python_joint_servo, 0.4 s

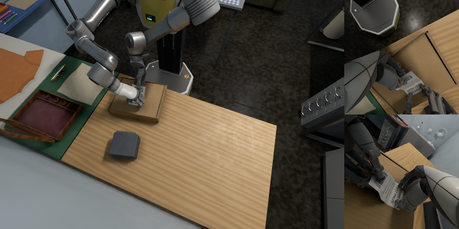R joints 77 27 -57 81 97 -69 -32, 663 79 81, 0 2 -100, -11 99 2, 35, tips 14 25 134, 25 77 135, 6 76 135, -11 77 131. L joints 116 40 -116 130 70 -58 -54, 581 65 95, 86 14 -50, 49 8 87, 0, tips 17 -44 134, 25 -56 136, 6 -57 136, -11 -52 131. Torso joints 581. Base. Camera 996 400 812, -40 -13 -90, -34 94 1
right.servo_j([1.337, 0.469, -1.000, 1.422, 1.698, -1.196, -0.562])
right.gripper.move(0.035)
right.move_thumb(0.014, 0.025, 0.134)
right.move_index(0.025, 0.077, 0.135)
right.move_middle(0.006, 0.076, 0.135)
right.move_ring(-0.011, 0.077, 0.131)
left.servo_j([2.021, 0.702, -2.023, 2.272, 1.225, -1.017, -0.934])
left.gripper.move(0.000)
left.move_thumb(0.017, -0.044, 0.134)
left.move_index(0.025, -0.056, 0.136)
left.move_middle(0.006, -0.057, 0.136)
left.move_ring(-0.011, -0.052, 0.131)
torso.move(0.581)
base.move(0.000, 0.000, 0.000)

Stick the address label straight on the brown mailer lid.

right.servo_j([1.329, 0.466, -1.001, 1.418, 1.700, -1.193, -0.570])
right.gripper.move(0.036)
right.move_thumb(0.014, 0.024, 0.135)
right.move_index(0.025, 0.077, 0.136)
left.servo_j([2.029, 0.709, -2.019, 2.268, 1.242, -1.015, -0.951])
left.move_thumb(0.017, -0.043, 0.134)
left.move_index(0.025, -0.057, 0.136)
left.move_middle(0.006, -0.058, 0.136)
